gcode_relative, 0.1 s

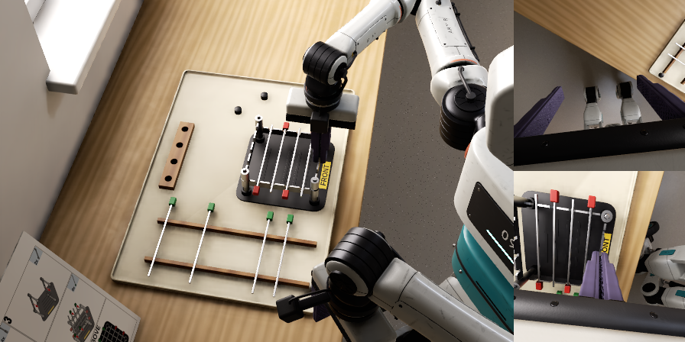R 226 -427 74, 0 0 -100, -79 61 0, 3. L 441 24 263, 0 0 -100, 0 -100 0, 128. Camera 704 362 1260, -24 -55 -80, -90 44 -4

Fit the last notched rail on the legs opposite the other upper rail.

T1 G91 G1 X-0.8 Y0.4 Z-0.2 A0.0 B0.0 C0.0 S0.0
